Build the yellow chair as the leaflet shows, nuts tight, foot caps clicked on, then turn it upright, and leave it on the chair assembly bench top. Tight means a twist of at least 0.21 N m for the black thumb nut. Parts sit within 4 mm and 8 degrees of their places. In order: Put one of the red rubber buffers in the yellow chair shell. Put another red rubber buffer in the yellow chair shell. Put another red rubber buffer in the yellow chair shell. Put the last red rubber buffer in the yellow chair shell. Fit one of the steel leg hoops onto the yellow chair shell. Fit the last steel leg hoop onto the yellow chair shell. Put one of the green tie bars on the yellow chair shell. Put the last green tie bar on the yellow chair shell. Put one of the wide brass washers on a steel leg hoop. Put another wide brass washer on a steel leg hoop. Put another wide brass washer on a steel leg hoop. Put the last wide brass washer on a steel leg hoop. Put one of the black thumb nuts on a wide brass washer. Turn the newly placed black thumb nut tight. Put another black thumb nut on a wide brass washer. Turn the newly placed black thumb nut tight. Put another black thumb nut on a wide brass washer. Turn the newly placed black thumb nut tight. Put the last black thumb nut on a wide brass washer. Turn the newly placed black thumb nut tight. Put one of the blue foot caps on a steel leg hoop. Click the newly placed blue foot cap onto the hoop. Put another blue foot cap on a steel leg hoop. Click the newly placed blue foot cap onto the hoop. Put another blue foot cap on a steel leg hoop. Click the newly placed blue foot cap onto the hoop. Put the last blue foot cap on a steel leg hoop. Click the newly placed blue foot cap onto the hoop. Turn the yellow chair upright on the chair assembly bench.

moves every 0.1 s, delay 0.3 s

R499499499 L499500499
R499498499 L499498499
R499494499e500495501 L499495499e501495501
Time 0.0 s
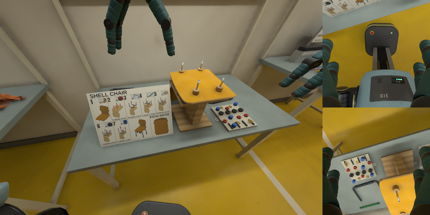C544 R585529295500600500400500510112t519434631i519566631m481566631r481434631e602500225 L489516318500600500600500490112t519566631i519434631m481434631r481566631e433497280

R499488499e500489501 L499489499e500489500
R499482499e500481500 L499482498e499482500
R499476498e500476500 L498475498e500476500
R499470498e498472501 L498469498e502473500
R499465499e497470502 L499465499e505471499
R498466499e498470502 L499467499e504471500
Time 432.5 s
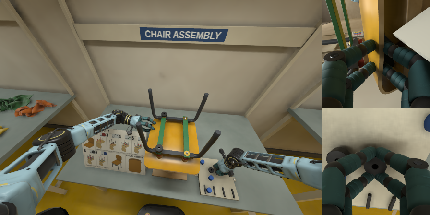C544 R592689301500600500600500503000t520493629i519506630m481505628r481491630e614573259 L487629345596517480485598512001t518510630i519493630m481493631r481511630e411585291

R498454502500495500500
R496445507500488500500
R494438513500481500500
R492434518499473500500e508474493
R490431520499469500500e505475497
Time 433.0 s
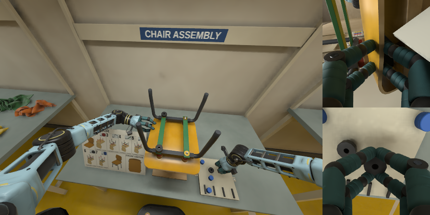C544 R592678301500600500600500506000t520493629i519506630m481505628r481491630e618569256 L487629345596517480485598512001t518510630i519493630m481493631r481511630e411585291

R487430520499466500500
R484430519499466500500
R480430516499467500500
R476430514499469500500
R473431511499470500500
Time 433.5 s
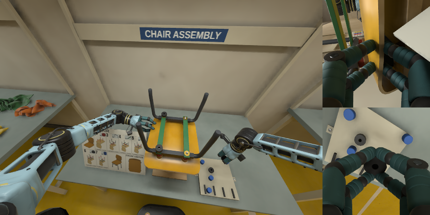C544 R588652308500600501591500542000t520493629i519506629m481505628r481491630e621558251 L487629345596517480485598512001t518510630i519493630m481493631r481511630e411585291

R470431510499471500500
R469432508499471500500e493479515
R467433508500471500500e490477519
R462437508500470500500
R456442510499468500500
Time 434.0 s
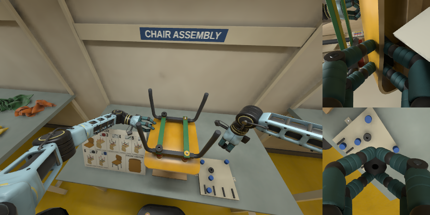C544 R579625314500600500566500575000t520494629i519506629m481505628r481491630e621552252 L487629345596517480485598512001t518510630i519493630m481493631r481511630e411585291

R447451511499466500500
R440461513499465500500
R433475513500465501500
R430485514500465501500e456489547
R431494519500465501500e451493546
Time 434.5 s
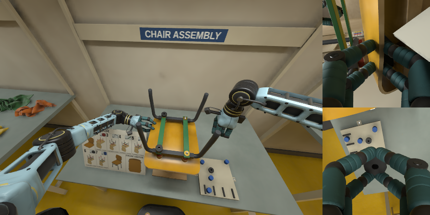C544 R565604318501600500534500594000t520494629i519506629m481505628r481491630e616543261 L487629345596517480485598512001t518510630i519493630m481493631r481511630e411585292

R435499527500466501500e446496544
R451502541500469501500
R468504554501472501500
R488506562501477501500
R501507564502482501500
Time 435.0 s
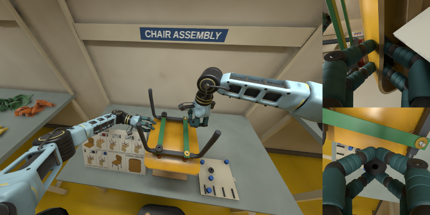C544 R539598326501600499487501599000t520494629i519506629m481505628r481491630e600539280 L488629345596517480485598512001t518510630i519493630m481493631r481511630e411585291

R508506555502487501500
R509505543502491500500
R507503526
hold
hold
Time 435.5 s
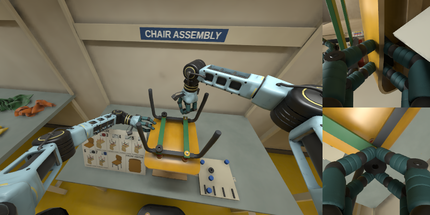C544 R532600348500600499457501590000t520494629i519506629m481505628r481491630e582542290 L488629344596517480485598512001t518510630i519493630m481493631r481511630e411584291

hold
hold
R502499499
R501501495
R501504487
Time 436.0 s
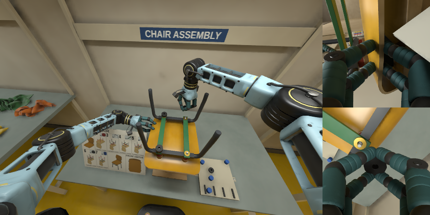C544 R533601355500600500453500588000t520494629i519506629m481505628r481491630e578543292 L488629344596517480485598512001t518510630i519493630m481493631r481511630e411584291

R501508480
R501510477
R501510479
R501508485
R501507491
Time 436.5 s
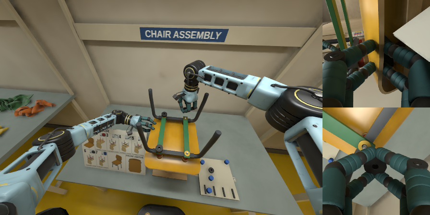C544 R533602353500600500453500588000t520494629i519506629m481505628r481491630e580543291 L488629344596517480485598512001t518510630i519493630m481493631r481511630e411585291

R501506495
R501506497
R501506498
R501507498
R500507498
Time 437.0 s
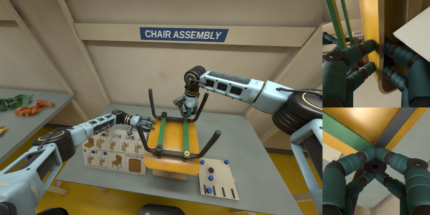C544 R533605348500600500453500588000t520494629i519506629m481505628r481491630e584544290 L488629345596517480485598512001t518510630i519493630m481493631r481511630e411585291

R500506498
hold
hold
hold
R500501499500508500500t499515492i500475484m500478486r500526484
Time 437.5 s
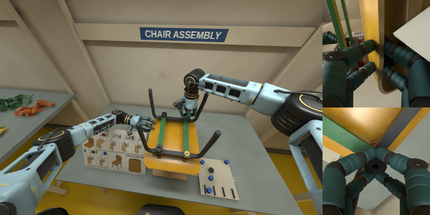C544 R534608347500600500453500588000t520494629i519506629m481505628r481491630e584546290 L488629344596517480485598512001t518510630i519493630m481493631r481511630e411584291

R500501499500518500500t499522486i500466474m500469476r500536474
R501501499500536501500t499522486i500466473m500468475r500536473e497496501
R501500498500550501500
R501500498500561501500i500467473
R500500498500565500500r500536473
R500500498500567500500
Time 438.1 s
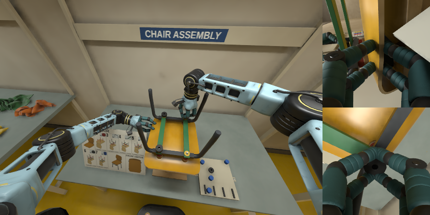C544 R533609348500600500468500595000t521498627i519504629m481503628r481493630e584546290 L488629345596517480485598512001t518510630i519493630m481493631r481511630e411584291

R500500498500565500500
R500500498501555500500
R499500498501542500500t498518488m500470476r500535473
R499500498501526500500t498511493i500476483m500478485r500527482
Rt498497500i500495496m500497497r500508495
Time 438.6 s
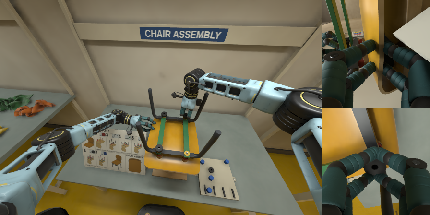C544 R534608347500600500542500591000t521498627i519504629m481503628r481493630e584543290 L487629345596517480485598512001t518510630i519493630m481493631r481511630e410584291

Rt498487504i500511502m500512503r500493501
R499500499500502501500t499486504i500513502m500513503r500491502
Rt499486503i500514502m500514503r500490502
Rt499491502i500512503m500513504r500491502
R501500500t499499500i500507501m500511502r500497500
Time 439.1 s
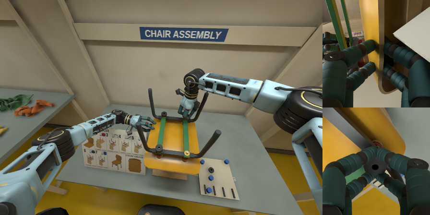C544 R534608347501600500579500562000t520494628i519506629m481506628r481491629e584543290 L487629345596517480485598512001t518510630i519493630m481493631r481511630e410584291

R501499498500498500500i500500501m500503501r500501500
R501499498500491500500t500503500i500497500m500498500
R501499498500482500500t500502500m500496500
R501499499500465500500i500498499m500496499
R500499498500451500500
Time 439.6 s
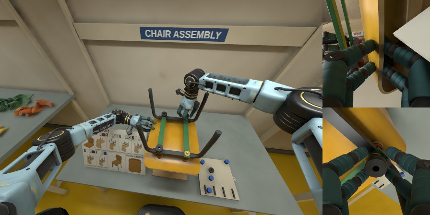C544 R534608347500600500579500561023t518481631i519520632m481521632r481482631e584543290 L488629344596517480485598512001t518510630i519493630m481493631r481511630e411584291

R501499498500440500500
R501499498500435500500
R501499499500434500500e498501501
R500499499500435501500t500506500i500496500m500495500r500505500
R500500499500445500500
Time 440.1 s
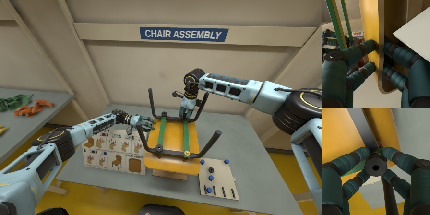C544 R533608347500600500550500587017t518483631i519517631m481517631r481483631e584544290 L488629344596517480485598512001t518510630i519493630m481493631r481511630e411584291

R500500498500459500500t500502500i500496500r500505500
R501500499500483500500t500503499i500497499m500497499r500504499
R501500499500506500500t500508496i500489495m500489495r500514494
R501500499500530500500t500510495i500487494m500487494r500516492
R501499499501548500500t500508496m500489495r500515493
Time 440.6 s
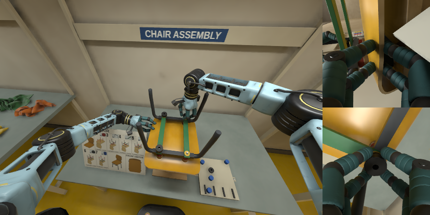C544 R534608347500600500464500593009t519488631i519513631m481513631r481486632e584545290 L488629345596517480485598512001t518510630i519493630m481493631r481511630e411584291

R500498499501560500500t500508497i500488495m500488495r500515493
R500498499501565500500t500510496i500484493m500485493r500518491
R500498499500567500500t500511495i500483492m500484492r500520490
R500498499500565500500t500508496i500487494m500488494r500515493e497495500
R500498499500555500500t500502499i500496498m500497498r500505498
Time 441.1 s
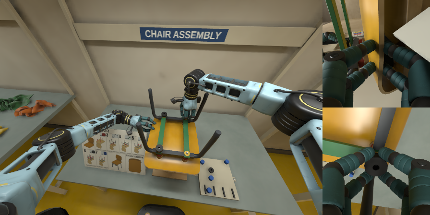C544 R534609347500600500498500600004t519490630i519511630m481509629r481489630e584545290 L488629345596517480485598512001t518510630i519493630m481493631r481511630e411584291

R500498499501541500500t500498500i500502500m500502500r500499500
R500498499501517500500t500496500i500504500m500503500r500497500
R500499499501495500500r500497500
R500499499500470500500m500501500
R500499499500452500500i500499500m500501500
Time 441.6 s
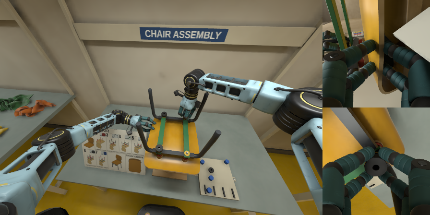C544 R534609347500600500571500570005t519490630i519511630m481511630r481488631e584543290 L488629345596517480485598512001t518510630i519493630m481493631r481511630e411584291

R501499499500440500500i500499500
R501500499500435500500r500501499
R501500498500433500500m500501500
R500500498499435500500t499502501i500498501m500504501r500504500
R501500498500445500500t499497502r500503501
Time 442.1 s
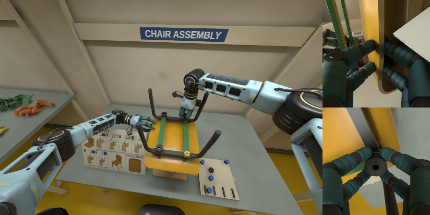C544 R534608347500600500543500590010t519487630i519513630m481512630r481484631e584544290 L488629345596517480485598512001t518510630i519493630m481493631r481511630e411584291

R501499498500459500500t499497501i500498501r500498500
R501499499500483500500t500505498i500493497m500492498r500508497e497497501
R500499498500505500500t500517492i500478488m500476489r500524488
R501499499500530500500t500523488i500470480m500467481r500533480
R501499499500548500500t500516492i500477486m500477487r500524486
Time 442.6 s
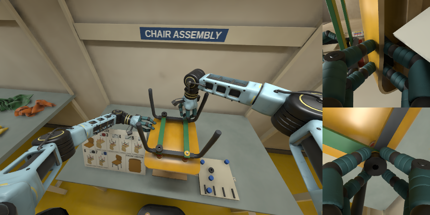C544 R534608347500600500468500595010t519486631i519512631m481516630r481486631e585546290 L488629345596517480485598512001t518510630i519493630m481493631r481511630e411584291

R501498499500560500500t499511495i500482490m500482491r500520489
R500498498500565500500t499511495i500482490
R500498498501567500500t499512495i500480489m500481490r500521488
R500498498501565500500t499512494m500481489
R500498499501555500500t499507497i500487493m500487493r500515492
